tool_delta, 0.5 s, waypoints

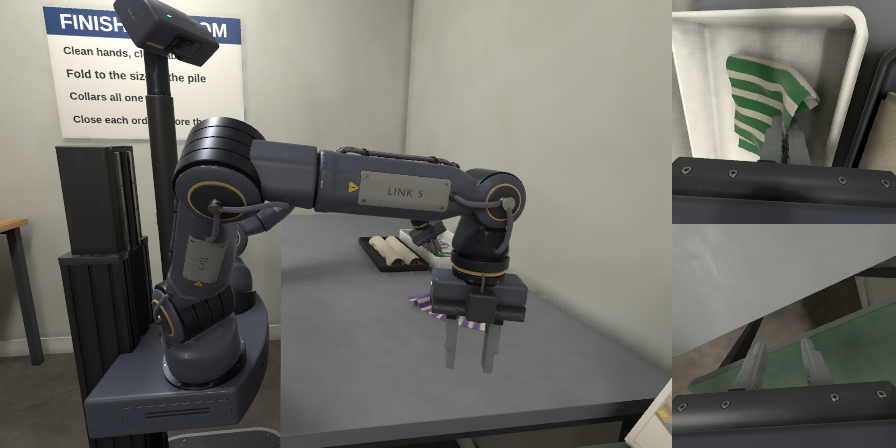R 186 287 437, 0 100 0, 98 0 -20, 38. L 360 373 1182, 50 87 7, -86 50 -13, 4. Base. Camera 401, 0 22 97, 100 -1 0

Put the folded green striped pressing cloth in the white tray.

R500500500500500500500 L500497500493500500534 B500500500
